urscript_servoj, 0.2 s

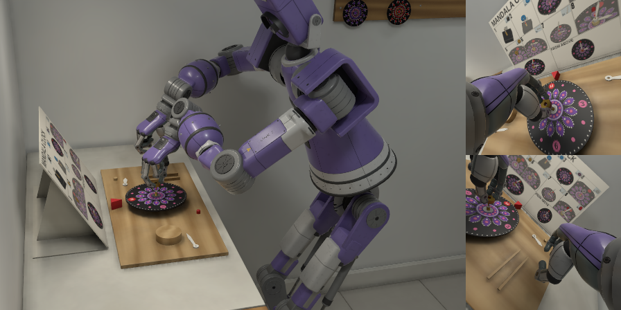R joints 48 74 -41 122 49 -52 35, 449 -277 86, 0 0 -100, 97 26 0, 13, tips 17 27 106, 17 67 108, 6 44 74, -10 40 66. L joints 74 0 -71 96 10 -114 92, 467 -76 87, -1 0 -100, -91 -42 0, 17, tips 15 -29 124, 24 -62 126, 6 -62 125, -10 -42 56. Torso joints 443. Base. Camera 727 1611 921, -26 -88 -40, -96 27 3
servoj([0.8313, 1.2976, -0.7104, 2.1350, 0.8465, -0.9082, 0.6079]) # right
rq_move(221) # right
set_thumb([0.017, 0.027, 0.106]) # right
set_index([0.017, 0.067, 0.108]) # right
set_middle([0.006, 0.044, 0.074]) # right
set_ring([-0.010, 0.040, 0.066]) # right
servoj([1.2918, 0.0063, -1.2389, 1.6697, 0.1778, -1.9934, 1.6047]) # left
rq_move(209) # left
set_thumb([0.015, -0.029, 0.124]) # left
set_index([0.024, -0.062, 0.126]) # left
set_middle([0.006, -0.062, 0.125]) # left
set_ring([-0.010, -0.042, 0.056]) # left
set_torso([0.443])
set_base([0.000, 0.000, 0.0000])

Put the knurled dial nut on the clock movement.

rq_move(220) # right
set_thumb([0.017, 0.027, 0.107]) # right
set_middle([0.006, 0.044, 0.075]) # right
set_ring([-0.010, 0.040, 0.067]) # right
servoj([1.2845, 0.0079, -1.2433, 1.6674, 0.1724, -1.9861, 1.6074]) # left
rq_move(248) # left
set_thumb([0.016, -0.041, 0.121]) # left
set_index([0.023, -0.055, 0.124]) # left
set_middle([0.006, -0.057, 0.123]) # left
